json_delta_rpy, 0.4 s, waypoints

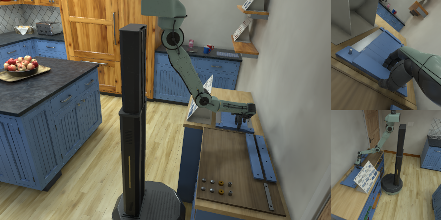R 596 281 38, 0 9 -100, 10 99 9, 44, tips 20 25 148, 31 88 150, 8 88 150, -13 51 68. Base. Camera 179 -1194 912, -8 87 -48, 99 12 6

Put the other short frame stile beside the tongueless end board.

{"arm": {"position": {"x": -0.4, "y": -0.7, "z": 1.1}, "rotation": {"roll": 0.0, "pitch": 0.1, "yaw": 0.0}, "grip": 0.43, "thumb": {"thumb_x": -0.2, "thumb_y": -3.7, "thumb_z": 0.1}, "index": {"index_x": 0.1, "index_y": 3.4, "index_z": 0.0}, "middle": {"middle_x": 0.0, "middle_y": 3.4, "middle_z": 0.1}, "ring": {"ring_x": 0.1, "ring_y": -0.8, "ring_z": 0.5}}, "base": {"forward": 0.1, "left": 0.0, "turn_left": 0.0}}
